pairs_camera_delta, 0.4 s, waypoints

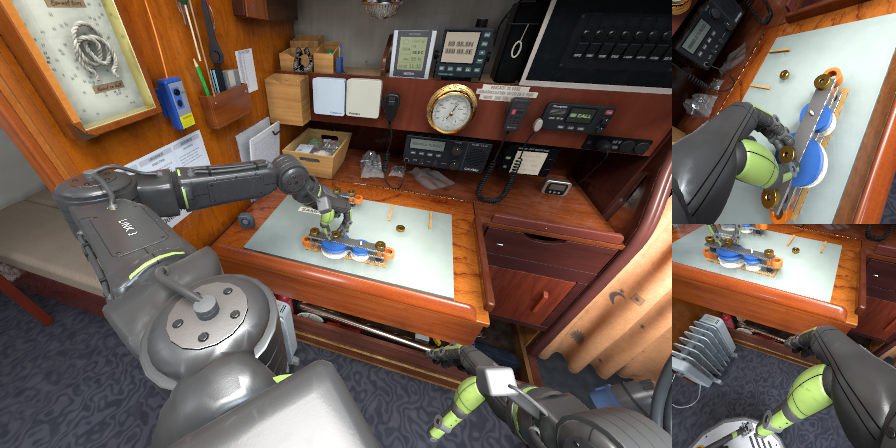R 154 259 419, -51 64 57, 29 -50 82, 96, tips 15 -12 123, 21 106 124, 4 106 125, -13 107 122, -28 104 102. L -1 24 699, -1 78 62, -82 35 -45, 18, tips 17 -30 125, 24 -63 125, 6 -64 126, -10 -40 66, -22 -39 59. Base. Head 59 38. Camera 527, 0 -78 -62

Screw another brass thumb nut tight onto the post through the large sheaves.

R: position x=+0 y=+0 z=+0 rotation rx=-0.1 ry=+0.0 rz=+0.1 | L: position x=-1 y=-1 z=+1 rotation rx=-0.1 ry=+27.7 rz=+21.7 grip=-15 thumb thumb_x=-5 thumb_y=-7 thumb_z=-2 index index_x=+0 index_y=+1 index_z=+0 middle middle_x=+0 middle_y=+4 middle_z=-2 ring ring_x=+0 ring_y=+0 ring_z=-1 little little_x=+0 little_y=+0 little_z=+0 | base forward=+0 left=+0 turn_left=+0.0
